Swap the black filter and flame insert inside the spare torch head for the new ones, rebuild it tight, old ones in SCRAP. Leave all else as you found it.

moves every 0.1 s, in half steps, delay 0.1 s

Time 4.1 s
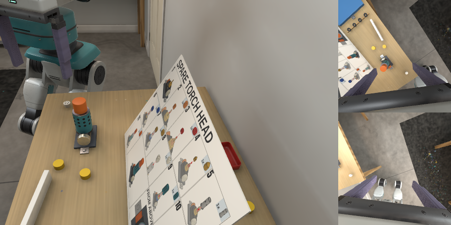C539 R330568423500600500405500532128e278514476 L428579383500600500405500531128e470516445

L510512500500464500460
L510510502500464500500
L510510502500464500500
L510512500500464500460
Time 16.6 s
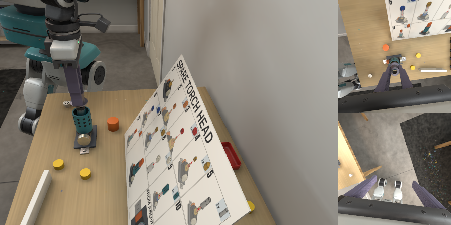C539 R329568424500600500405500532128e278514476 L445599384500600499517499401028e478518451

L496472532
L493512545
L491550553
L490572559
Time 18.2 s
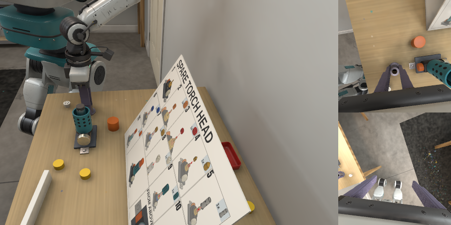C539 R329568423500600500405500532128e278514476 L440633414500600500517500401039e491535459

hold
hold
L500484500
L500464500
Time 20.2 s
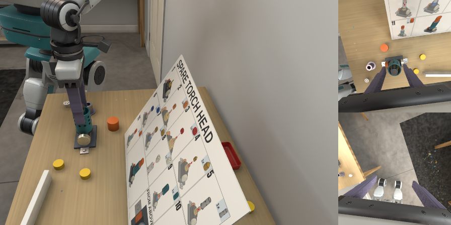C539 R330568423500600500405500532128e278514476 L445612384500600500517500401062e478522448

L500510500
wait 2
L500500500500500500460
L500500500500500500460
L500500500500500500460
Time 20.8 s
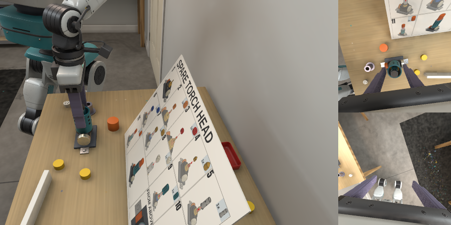C539 R329568423500600500405500532128e278514476 L445616384500600500517500401062e478523447

hold
L500500500500500500460
L500500500500500500490
L500500500500500500490
L500500500500500500490
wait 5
L500490500
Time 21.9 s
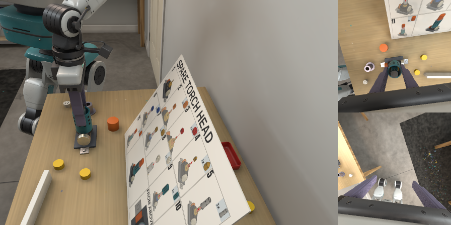C539 R329568423500600500405500532128e278514476 L445616384500600500517500401045e478523447

L500474500
L500446500
L500422500
L500404500
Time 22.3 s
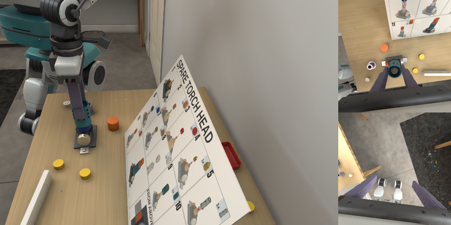C539 R330568423500600500405500532128e278514476 L445607384500600499517500401045e479522449

L498398500
L496406499
L492428498
L475474495
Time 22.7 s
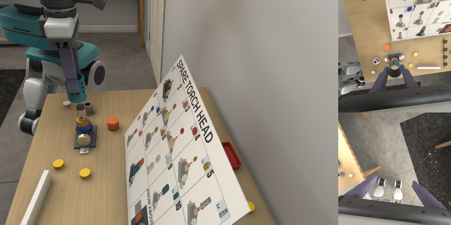C539 R329568423500600500405500532128e278514476 L445587384500600499517499401045e477515452

L455520493
L441554490
L433572488
L431580486
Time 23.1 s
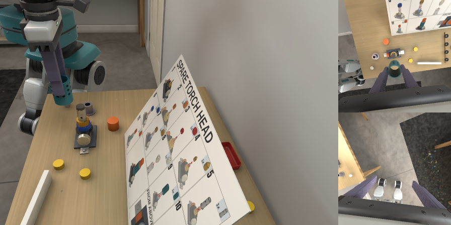C539 R329568423500600500405500532128e278514476 L434592382501600500517500401045e471513448

L439584488
L461594492
L480600496
L494588499
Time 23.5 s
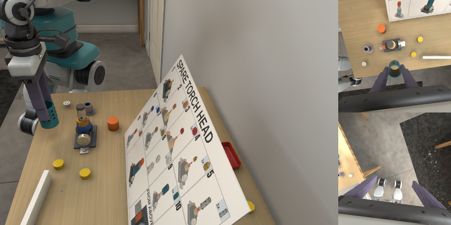C539 R329568423500600500405500532128e278514476 L423612380501600500517500401045e463516439

L500568500
L500542500
L500520500500500500515
L500506500
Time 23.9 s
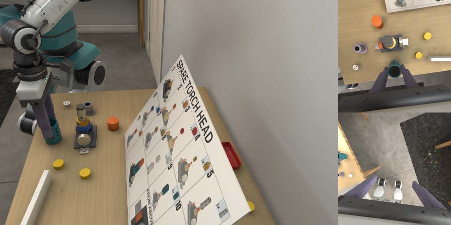C539 R329568423500600500405500532128e278514476 L423625380500600500517500401045e462521434

L500502500
hold
hold
hold
L500486500
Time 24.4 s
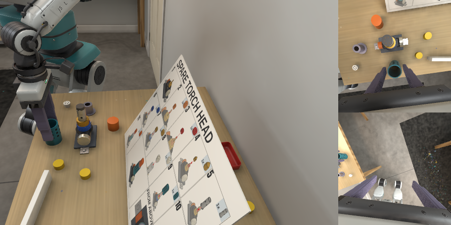C539 R329568423500600500405500532128e278514476 L423625380500600500517500401060e461522434

L500470500
L500448500
L506430501
L522426504501500496500
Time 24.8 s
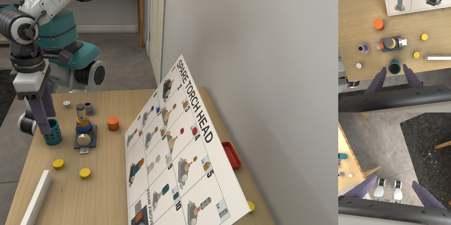C539 R329568423500600500405500532128e278514476 L423617380500600500517500401060e462519436

L543434509502500490478
L565444511503500484500
L579452514504500480500
L575464513504498482500
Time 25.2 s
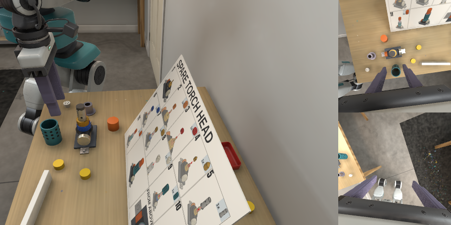C539 R329568423500600500405500532128e278514476 L434603382508600501517500401047e466514442

L563480511503500484500
L542512506
L522536504501500496500
L508536502
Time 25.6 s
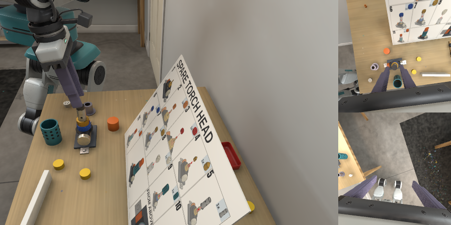C539 R329568423500600500405500532128e278514476 L446602384517599503517500401038e469513446

L502520500
L500508500
hold
hold
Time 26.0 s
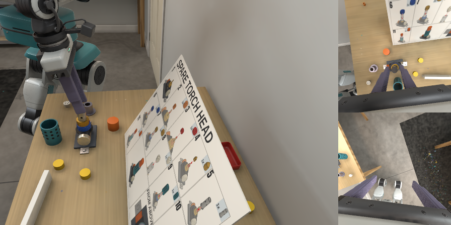C539 R329568423500600500405500532128e278514476 L446606384517598503517500402038e469515445

L498500500500500500462
hold
L500502500
hold
hold
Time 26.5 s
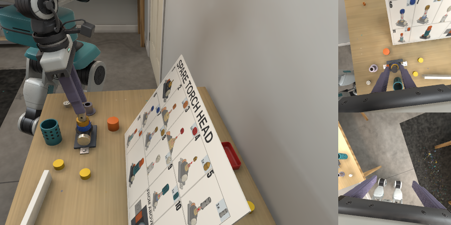C539 R329568423500600500405500532128e278514476 L446606384517598503517500402038e469515444

hold
hold
hold
L500490500
L500480500
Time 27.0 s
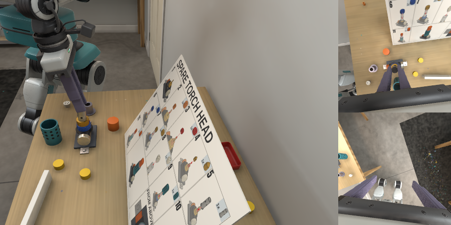C539 R329568423500600500405500532128e278514476 L446606384517598503517500402021e469515444

L500464500
L504450503
L519446516496508497500
L538468532499516496500
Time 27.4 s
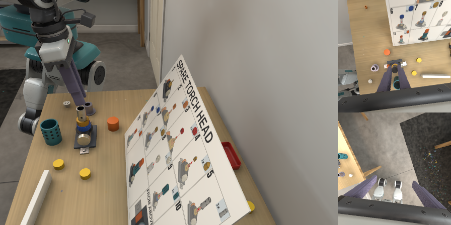C539 R329567423500600500405500532128e278514476 L447599385517599502517499401021e470513446

L557498542499524494500
L566520548498530491500
L567530550496534489500e563532564
L567530550496536489500e557534569
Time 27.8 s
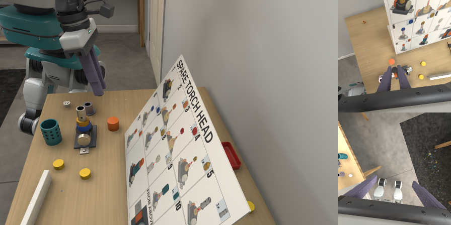C539 R330568423500600500405500532128e278514476 L459599394521598495497496400021e481516458

L568528549496536489500e548530575
L568528549496534489500e531508580
L572526545498534489500e514484582
L578520538498536489500e502472582
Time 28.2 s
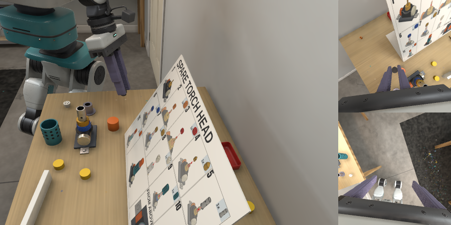C539 R330568423500600500405500532128e278514476 L474606405526595485469493405021e492521475

L583514531496536489500
L585510525496534489500
L586506520496534491500
L589504514496536491500
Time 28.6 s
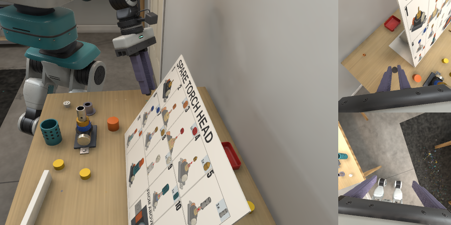C539 R329568423500600500405500532128e278514476 L492609411528593475445494417021e492516492

L589502512496536489500
L587500514496536489500
L587500514496536489500
L588502510496536491500
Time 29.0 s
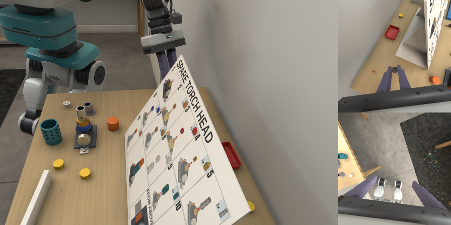C539 R329568423500600500405500532128e278514476 L511609414525590464424496435021e491516505

L586502497496536491500
L582502480496534489500
L573502454498522491500
L560500426
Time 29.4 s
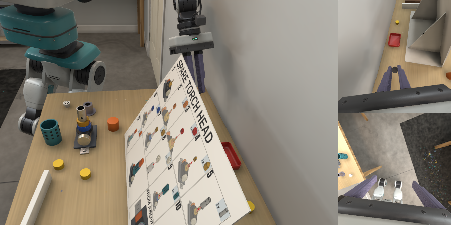C539 R330568423500600500405500532128e277514476 L530609411521587455410499457021e494525510

L544500405
L533500397
L528498393
L526498393498500498500
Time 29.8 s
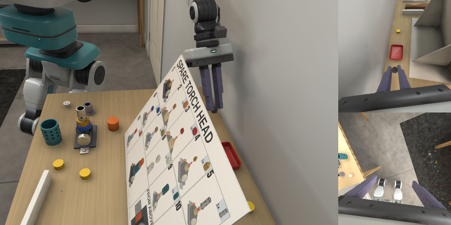C539 R329568423500600500405500532128e277514476 L538609394520587455409499458021e500535493

L524502395
L522510400
L521532418
L516554440
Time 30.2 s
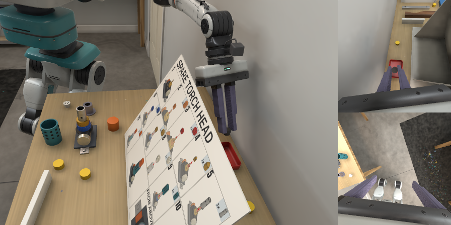C539 R329568423500600500405500532128e278514476 L544611369520587455409499459021e499550470

L509552465
L503538486
L500522498
hold
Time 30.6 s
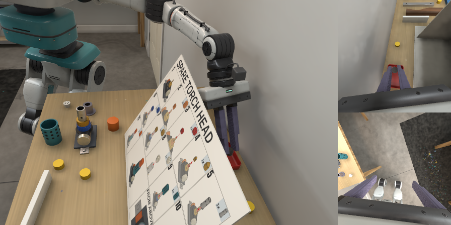C539 R329568423500600500405500532128e278514476 L546621363521587454409500458021e494560459

hold
hold
hold
L498500510
L495502524
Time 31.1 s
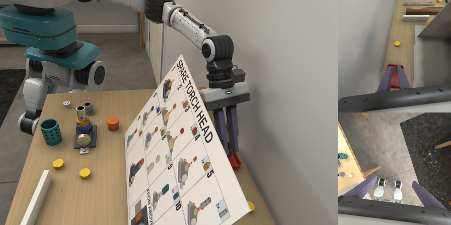C539 R329568423500600500405500532128e278514476 L546621363521587455409500458021e494560459

L495504536
L492508539
L491512535
L494516527
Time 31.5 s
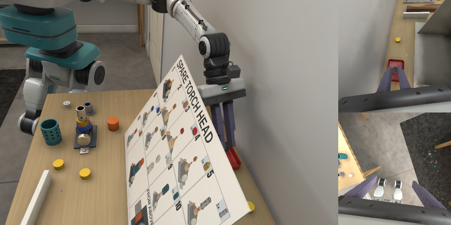C539 R329568423500600500405500532128e278514476 L545622370522586454409500458021e498553467

L497526514
L499532504
L500526500
L500514500500500500510
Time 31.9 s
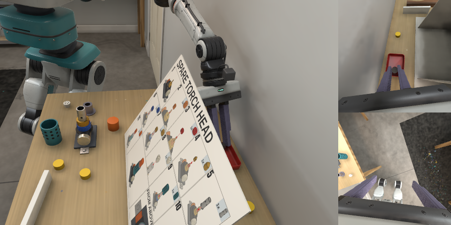C539 R329568423500600500405500532128e278514476 L544628373521587454409500458021e499550470

L500506500500500500508
hold
hold
hold
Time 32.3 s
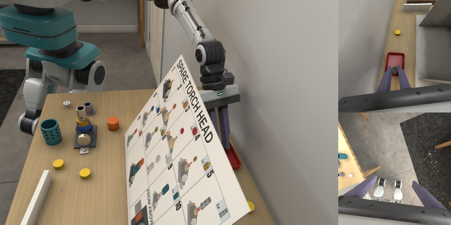C539 R329568423500600500405500532128e278514476 L544630373521587454409500458030e498551469

hold
hold
hold
L500484500
L500466500
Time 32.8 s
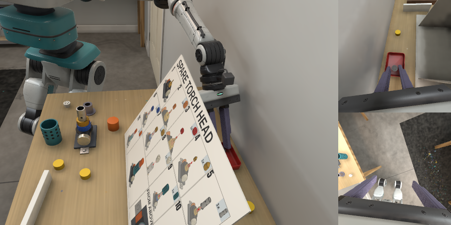C539 R329568423500600500405500532128e278514476 L544630373521587455409500458029e499551469

L500440502
L497424505
L492422527
L488436551
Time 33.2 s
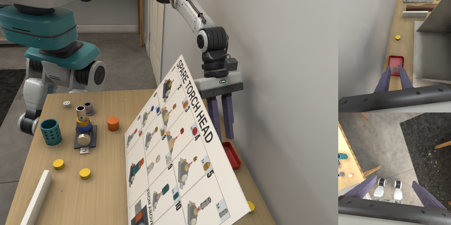C539 R329568423500600500405500532128e278514476 L544618374521587455409500458029e499547472

L481460574
L475486591
L473502601
L471504602
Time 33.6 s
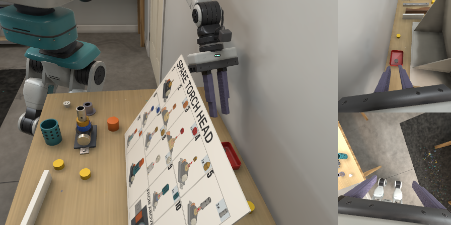C539 R329568423500600500405500532128e278514476 L540608389522586454409500458029e499532487

L462504598
L447504589
L424504562507504504500
L403504533515510505526
